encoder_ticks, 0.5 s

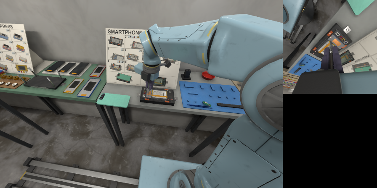R joints -13 4 21 103 -27 88 -138, 383 208 104, -1 0 -100, 56 83 -1, 7. Torso joints 258. Base. Head 8 46. Camera 20 196 427, 69 10 -72, 14 -99 0
1902,2093,2288,3220,1742,3048,482,7,258,0,0,2048,2140,2571

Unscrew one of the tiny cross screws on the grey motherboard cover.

1882,2090,2272,3228,1744,3034,895,0,258,0,0,2048,2139,2571
